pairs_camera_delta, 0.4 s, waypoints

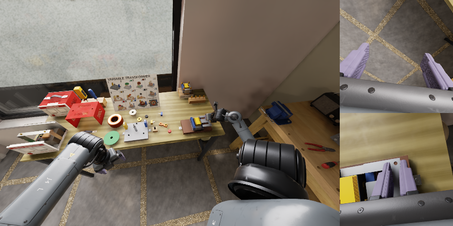R 302 31 911, -7 7 100, 99 -11 8, 16. L -296 272 600, 0 61 80, 78 -50 38, 94. Base. Head -58 52. Camera 1671, 0 -62 -79

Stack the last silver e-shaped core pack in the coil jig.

R: position x=-13 y=+3 z=+0 rotation rx=-0.1 ry=-0.1 rz=+0.1 grip=-16 | L: position x=+0 y=+0 z=+0 | base forward=+0 left=+0 turn_left=+0.0
